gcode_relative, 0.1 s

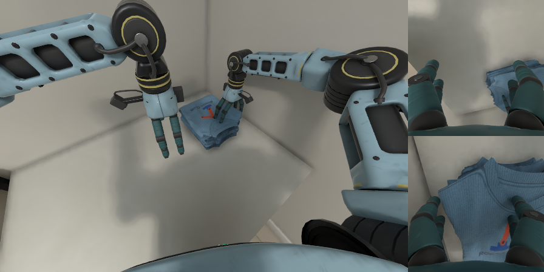R 583 -205 861, -3 5 -100, -47 88 5, 112, tips 18 -65 132, 19 64 131, -19 65 131, -19 -64 132. L 385 38 1000, 0 0 -100, 99 11 0, 112, tips 19 66 131, 19 -66 131, -19 -66 131, -19 66 131. Base. Camera 130 -13 1277, 63 -10 -77, -16 -99 0

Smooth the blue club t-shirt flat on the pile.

T1 G91 G1 X-0.1 Y0.7 Z0.0 A0.0 B0.0 C0.0 S95.3
T1 M100 (thumb) 0.0 4.3 0.8
T1 M100 (index) 0.0 -6.2 0.6
T1 M100 (middle) 0.0 -6.0 0.4
T1 M100 (ring) 0.0 6.3 0.6
